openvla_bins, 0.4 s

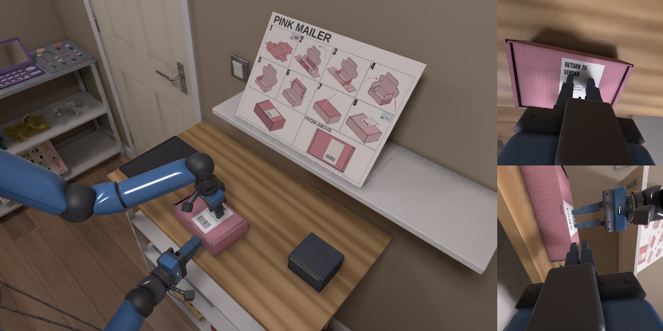R -154 225 1025, 55 -56 62, 2 -74 -67, 9. L -103 144 1116, 12 64 76, 66 52 -54, 26. Base. Camera 1808, 0 -72 -70

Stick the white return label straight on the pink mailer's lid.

132 134 121 128 128 128 25 126 134 132 128 128 128 71 128 128 128
